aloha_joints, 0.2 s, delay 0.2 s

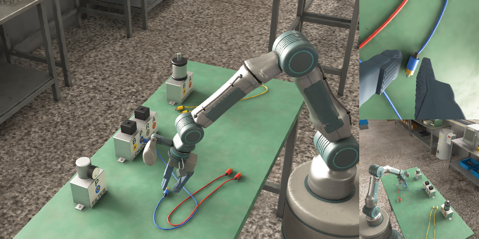R joints -44 22 110 -10 32 115, 454 381 49, 27 14 -95, 85 43 30, 24. Torso joints 21. Base. Camera -301 1374 1180, 47 -67 -57, -82 -57 -1
[-0.771, 0.386, 1.914, -0.168, 0.552, 2.000, 0.26, 0.021, 0.000, 0.000, 0.000]

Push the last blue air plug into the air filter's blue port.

[-0.781, 0.394, 1.899, -0.214, 0.571, 2.127, 0.26, 0.021, 0.000, 0.000, 0.000]
